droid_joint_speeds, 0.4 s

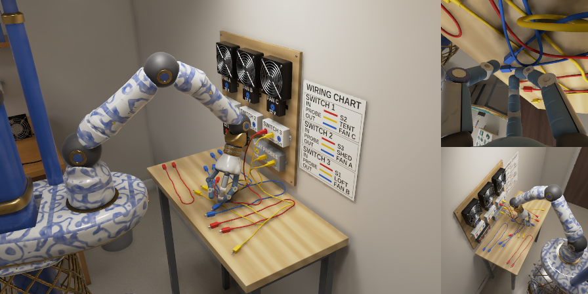R joints 12 43 17 97 -27 67 70, 458 -59 45, -37 -25 -90, 62 -78 -4, 18, tips 0 -34 147, 8 5 147, -7 3 147. Torso joints 508. Base. Camera 179 -1123 771, 23 87 -44, 96 -28 -4

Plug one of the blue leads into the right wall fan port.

[0.00, 0.03, -0.06, 0.16, -0.02, -0.21, 0.10, 0.88, 0.000, 0.000, 0.000, 0.000, 0.000, 0.000, 0.000, 0.000, 0.000, 0.000, 0.000, 0.000, 0.000]
